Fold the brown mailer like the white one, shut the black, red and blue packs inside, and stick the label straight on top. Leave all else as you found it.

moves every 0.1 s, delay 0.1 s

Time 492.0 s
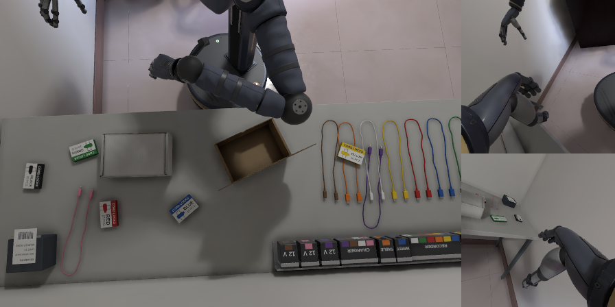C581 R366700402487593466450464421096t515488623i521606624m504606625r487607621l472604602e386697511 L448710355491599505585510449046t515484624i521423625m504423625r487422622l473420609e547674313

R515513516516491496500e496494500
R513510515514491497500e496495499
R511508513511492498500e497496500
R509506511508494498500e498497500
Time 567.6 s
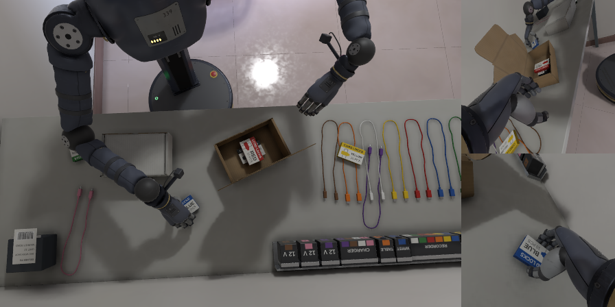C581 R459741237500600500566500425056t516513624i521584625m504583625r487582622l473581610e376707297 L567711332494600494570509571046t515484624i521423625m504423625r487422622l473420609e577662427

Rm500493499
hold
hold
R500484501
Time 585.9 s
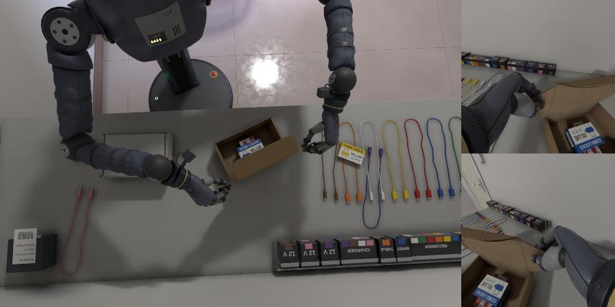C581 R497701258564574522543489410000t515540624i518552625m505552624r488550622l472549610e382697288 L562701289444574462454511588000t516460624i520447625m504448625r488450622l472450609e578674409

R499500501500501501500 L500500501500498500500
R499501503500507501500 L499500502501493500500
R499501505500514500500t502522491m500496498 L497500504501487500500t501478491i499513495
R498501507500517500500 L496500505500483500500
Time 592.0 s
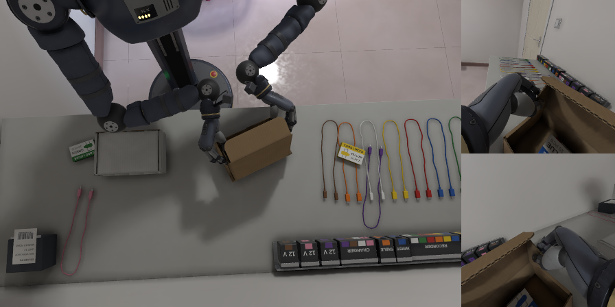C581 R498705280556557440441477423000t515542623i518559627m504553624r488548622l473551610e409694310 L544706303512557419403523502000t518456623i520438627m504446625r487450621l472448609e564678404

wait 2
Lt498484493i500517495
L497501498
R504502502502498501500 L495500499503502501500
R505502504503497501500 L494500499504503502500
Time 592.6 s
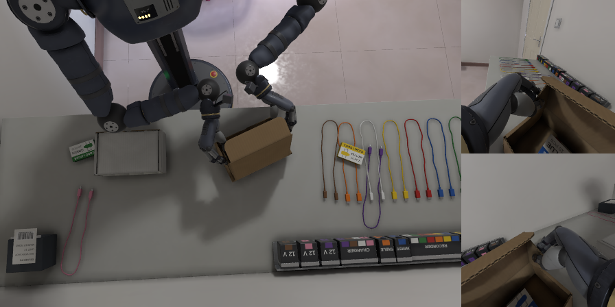C581 R498705280556557440441477422000t515542623i518559627m504553625r488548622l473551610e409694310 L544706303512558419403523502000t517456623i521438627m504446625r487450621l472448609e564678404

R506502505503497501500 L495501498503503502500
R506504506502497500500t495515493i502479492m500496498 L495503499
R502510511498497498500 L494509504497502499500
R498516515494497497500e491509515 L491515510493502497500
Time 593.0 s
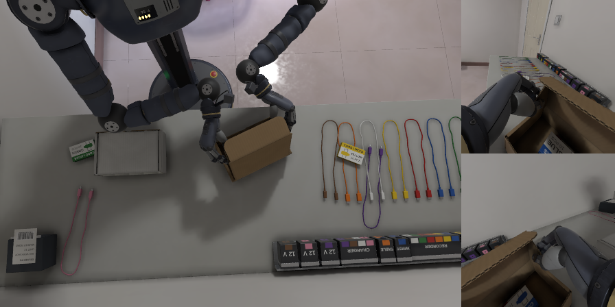C581 R498707282558556441442477422000t516543623i521561628m504553625r488548622l473551610e409695311 L543707305512556418403523502000t517456623i521437627m504446625r487450621l472448609e564678405

R497520516492498496500i499478492e489512521 L490519512492502496500
R497521516491498496500e490511520 L491521511492502496500
R498523514490497496500e490512519 L492522510492503496500
R498523511491497496500e491512519 L493523508491503496500
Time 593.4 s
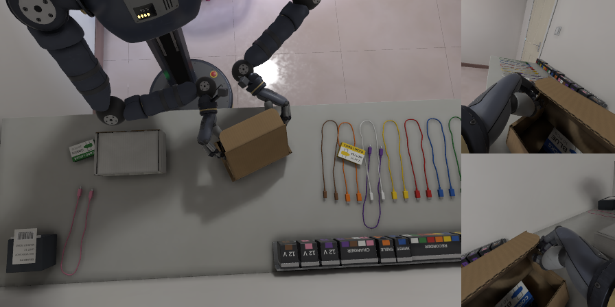C581 R495713287561545434440470425000t516542623i522561628m504553624r488548622l473551610e405700319 L542713310515545412404529499000t517457623i521437627m504446625r487450621l472448609e561681409

R498523510491498496500 L494523507491502496500
R499521508492498496500 L495521505493502496500
R501513505 L497513502497502497500
R502507503t496511495i499486495m500498499 L498506499t499488495i500512496m500504498
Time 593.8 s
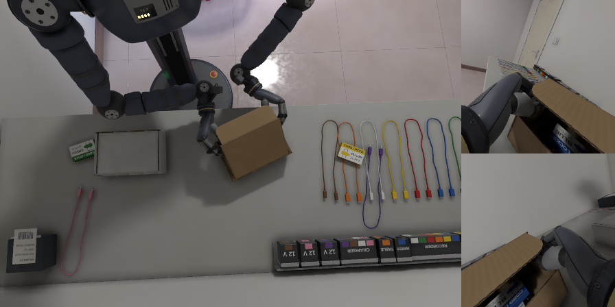C581 R494719289563532430439465429000t515542623i522561628m504553625r488548621l473551610e403702323 L541718312517532407406535495000t517457623i521437627m504446625r488451621l472448609e557685411

R503501500503496503500t499503499i500496499m500499500 L500501497505503501500t500497499i500504499m500501500
R503495497504495505500t500499500i500501500m500501500r500501500l500501500 L502495496506505501500t500501500i500499500m500499500r500499501l500499500
R503489495504494505500t500497500i500502500m500502500r500503500l500503500 L503489494506505501500t500502500i500498500m500497500r500497500l500497500
R502488494504495504500t499500500i500499500m500500499r500501500l500501500 L504488494506505500500t499500500i500501500m500499500r500499500l500499500
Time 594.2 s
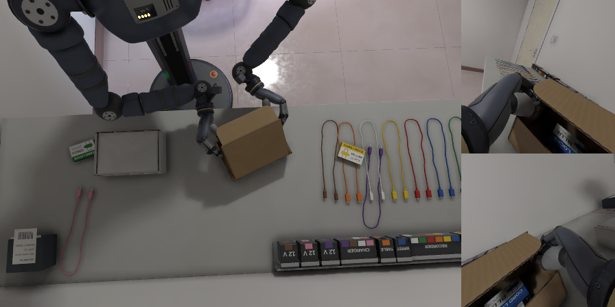C581 R495716288565538434444465425004t516540624i522564628m504554625r488549621l473552609e401701321 L541716311512537408406534502003t517458623i521435628m504445625r488450621l473447609e560682412

R500492495502496503500t499499500i500499500m500501500r500502500l500502500 L504492496505504499500t499501500i500500499m500499500r500498500l500498500
R499496497500496502500t499493500i499505499m500507500r500508500l500507500 L503497498503504499500t499507500i500496499m500493500r500491500l500492500
R499498498499497502500t500485500i499509497m500514500r500519500l500516500 L502498499501503499500t499514501i499492498m500487500r500486500l500487500
R499498497499497501500t500485500i499509496l500513500 L503498499501503499500t499514501i499494498r500489500
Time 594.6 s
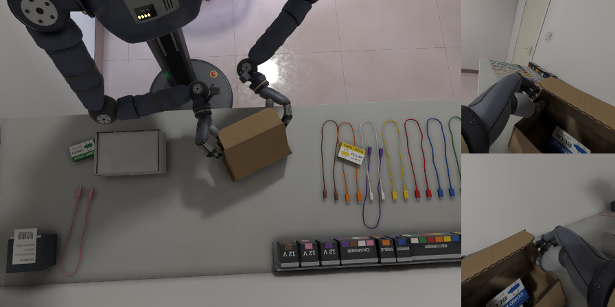C581 R494714287567541438450465421016t515534624i521568627m503561625r488558621l473560610e398700318 L543714310508541409407535508015t516464623i521430627m504438625r488441621l472440609e563678413

R498498497499497501500t500491501i499502498m500507501r500510500 L503498500501503498500i500498498r500490501l500491500
R496498501499497501500i500498500r500503500l500505500 L501498504500503498500t499505500i500503499l500494500
R489498515498498500500i500496501e490500501 L495499518498502498500e503494509
R484499526497500499500e489503507 L490500529497500499500i500503500e501495513
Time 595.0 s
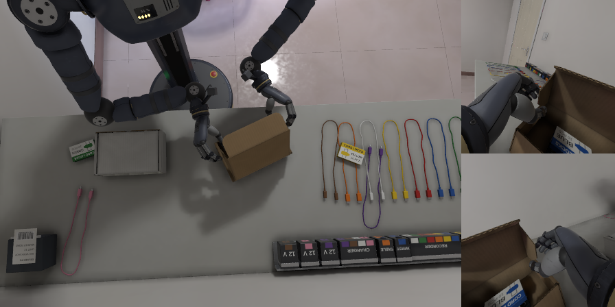C581 R492713288569541440453462420029t515525625i521570625m503568625r488568622l473570610e395699317 L542713313505541409408537512028t515474624i521430625m504431625r488432622l472430609e565675415

R488500520 L492499522498500499500
R496500508499500499500 L496500508
hold
hold
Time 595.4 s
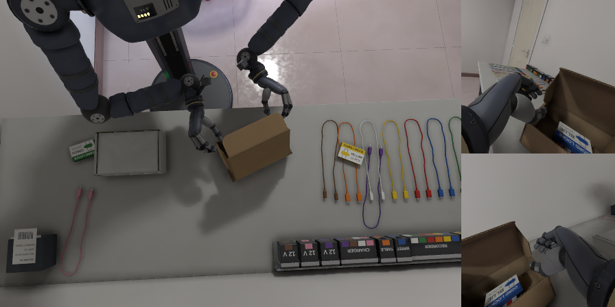C581 R489713293569539439452461421028t515525625i521569626m503568625r488568622l473570610e393700319 L540713318505539408408538511028t515475624i521431625m504431625r488432622l472429609e565674418

hold
hold
hold
R500499500
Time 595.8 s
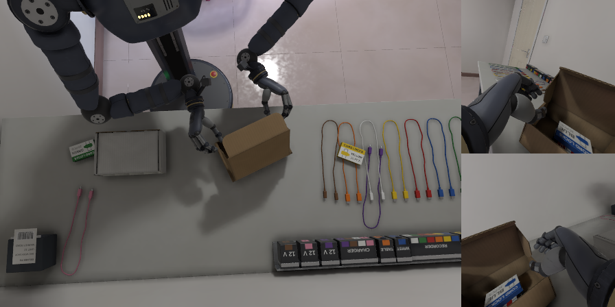C581 R489713293569539439452461421028t515525625i521569626m503568625r488568622l473570610e393700319 L540713318505539408408538511028t515475624i521431625m504431625r488432622l472429609e565675418

hold
R500500500
hold
hold
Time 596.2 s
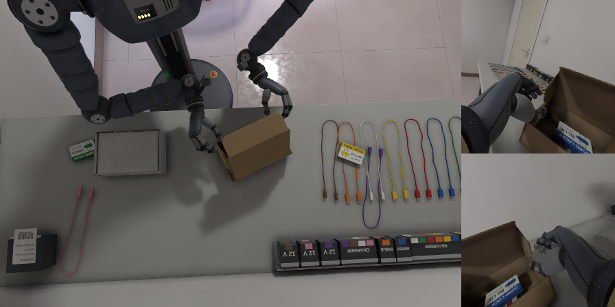C581 R489713293569539439452461421028t515525625i521569626m503568625r488568622l473570610e393700319 L540713318505539408408538511028t515475624i521431625m504431625r488432622l472429609e565675418

R494501496502498503500 L508500503504501501500
R485501490504496507500 L520499507511504504500
R479500486505494509500 L528498510515506505500
R480500485505493510500 L529498511517507506500i500499500m500501500r500501500l500501500
